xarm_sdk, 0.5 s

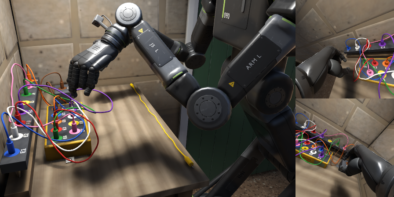R 473 -238 169, 40 21 -89, 90 7 42, 11, tips 15 29 124, 15 66 125, 6 43 74, -10 40 66, -21 39 60. L 514 85 199, 24 0 -97, -76 -62 -19, 12, tips 15 -28 124, 15 -66 126, 6 -44 74, -10 -40 66, -21 -39 60. Base. Camera 465 724 460, -18 -90 -41, -98 19 2
right.set_servo_cartesian([473.3, -238.3, 169.1, 154.5, -9.1, 98.6])
right.set_gripper_position(97)
right.move_thumb(14.8, 28.5, 124.2)
right.move_index(15.1, 65.8, 125.2)
right.move_middle(6.2, 43.1, 73.8)
right.move_ring(-10.0, 40.4, 65.7)
right.move_little(-21.0, 39.2, 59.9)
left.set_servo_cartesian([514.4, 85.1, 199.5, -169.1, -8.4, -52.3])
left.set_gripper_position(102)
left.move_thumb(15.1, -28.1, 124.5)
left.move_index(15.3, -65.6, 125.8)
left.move_middle(6.0, -43.6, 74.3)
left.move_ring(-9.5, -40.2, 65.9)
left.move_little(-21.1, -39.0, 59.5)
base.move(0.0, 0.0, 0.0)

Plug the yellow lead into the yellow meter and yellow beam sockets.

right.set_servo_cartesian([401.1, -306.8, 140.3, 154.6, 16.7, 90.9])
right.set_gripper_position(98)
right.move_thumb(14.6, 28.2, 124.0)
right.move_index(14.7, 65.9, 124.9)
right.move_middle(6.2, 43.2, 74.1)
right.move_ring(-9.9, 40.7, 65.6)
right.move_little(-20.7, 39.3, 60.0)
left.set_servo_cartesian([387.5, 143.5, 173.3, -163.5, 11.1, -71.3])
left.set_gripper_position(106)
left.move_index(15.3, -65.9, 125.3)
left.move_middle(5.8, -43.5, 74.8)
left.move_ring(-9.6, -40.2, 65.7)
left.move_little(-20.9, -39.0, 59.5)
base.move(-0.2, 0.0, 0.0)
